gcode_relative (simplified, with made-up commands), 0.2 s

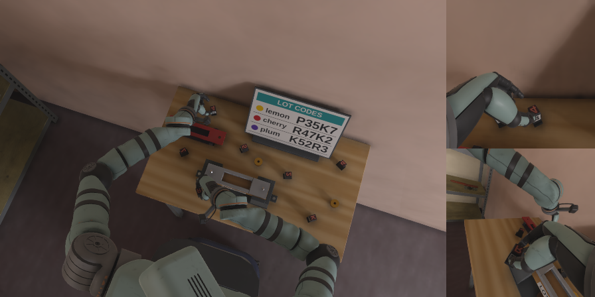R 312 101 973, -17 31 -94, 80 60 5, 7, tips 13 26 104, 13 54 105, 5 37 54. L 614 180 912, 31 -46 -83, -87 -49 -5, 21, tips 13 -16 105, 13 -63 105, 5 -36 62. Base. Camera 101 -62 2256, 27 10 -96, 32 -95 -1

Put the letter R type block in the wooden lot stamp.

T1 G91 G1 X13.0 Y-11.1 Z8.0 A0.0 B0.1 C-8.2 S0.0
T2 G91 G1 X0.0 Y0.0 Z0.0 A0.0 B0.0 C0.0 S20.8
